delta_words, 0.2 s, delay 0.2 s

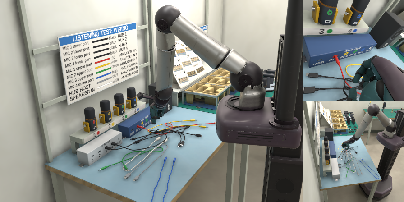R -23 640 1382, -16 99 -2, -10 1 100, 4, tips 17 33 106, 18 61 107, 6 44 75, -10 40 66, -21 40 59. Base. Camera 729, -2 35 94, 100 4 0

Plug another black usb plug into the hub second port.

R left 37 down 17 away 1 ccw 27 tipleft 1 open 1t500500499i499500500m500500500r500500500l500500500 B500500500
